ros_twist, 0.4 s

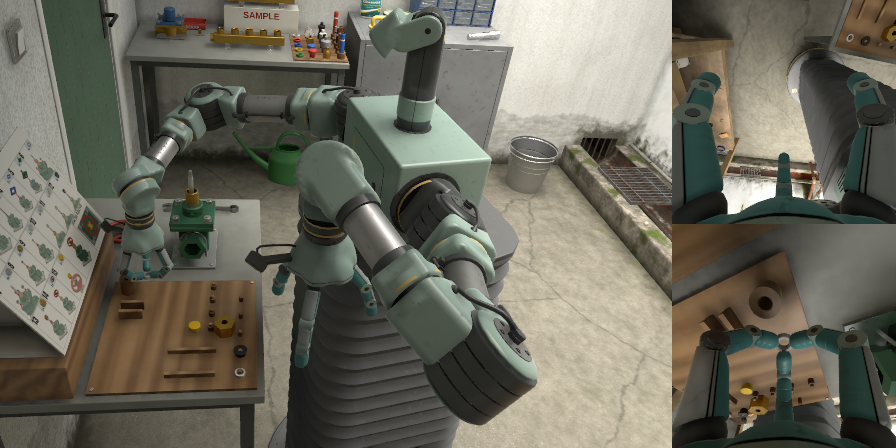R 517 -224 47, 0 0 -100, -88 -47 0, 15, tips 0 -16 133, 14 8 133, -14 8 132. L 279 299 365, 0 0 -100, 50 -87 0, 142, tips 0 82 147, 71 -41 147, -71 -41 147. Base. Camera 487 890 967, -29 -77 -57, -95 29 9

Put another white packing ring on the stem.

right_twist: {linear: {x: -0.094, y: -0.116, z: 0.166}, angular: {x: 0.00, y: -0.01, z: 0.53}}
right_gripper: {position: 0.001}
right_thumb: {thumb_x: 0.000, thumb_y: 0.001, thumb_z: -0.003}
right_index: {index_x: -0.003, index_y: -0.002, index_z: -0.002}
right_middle: {middle_x: 0.003, middle_y: -0.002, middle_z: -0.002}
left_twist: {linear: {x: -0.002, y: -0.002, z: 0.001}, angular: {x: 0.00, y: 0.00, z: 0.00}}
left_gripper: {position: 0.142}
left_thumb: {thumb_x: 0.000, thumb_y: 0.000, thumb_z: 0.000}
left_index: {index_x: 0.000, index_y: 0.000, index_z: 0.000}
left_middle: {middle_x: 0.000, middle_y: 0.000, middle_z: 0.000}
cmd_vel: {linear: {x: 0.000, y: 0.000}, angular: {z: 0.000}}
